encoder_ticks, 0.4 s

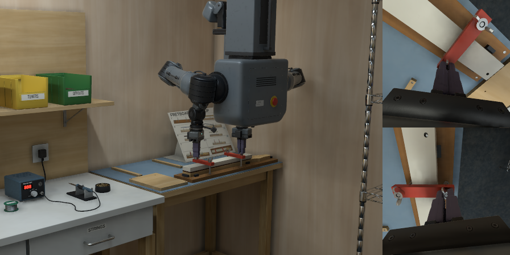R joints 97 74 -118 126 -71 -11 38, 334 -362 1002, 0 -1 -100, -98 -19 0, 8. L joints 100 -17 -123 77 -57 17 -149, 429 -122 1003, 0 0 -100, -42 91 0, 4. Torso joints 782. Base. Camera -1492 1838 1588, 70 -70 -16, -71 -71 1
3147,2890,705,3476,1237,1921,2483,8,3188,1858,653,2922,1399,2246,351,4,782,0,0,2048

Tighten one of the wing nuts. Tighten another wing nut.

3141,2891,711,3476,1235,1920,2562,20,3199,1853,638,2927,1417,2257,284,17,782,0,0,2048
